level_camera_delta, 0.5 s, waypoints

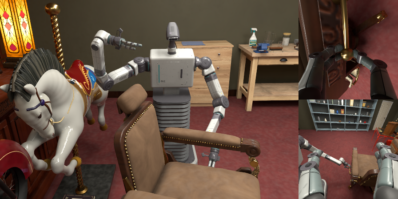R -86 291 1594, 95 20 -24, -22 -12 -97, 126, tips 0 -75 146, 12 74 147, -12 74 147. L 373 1119 1403, -29 74 -60, 25 67 70, 19, tips 0 17 144, 12 -19 146, -12 -19 146. Camera 1648, -1 38 93, 100 3 0

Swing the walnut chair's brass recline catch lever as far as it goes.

R501500500500500500500 L498475501495513490484t500478490i500517493m500518493
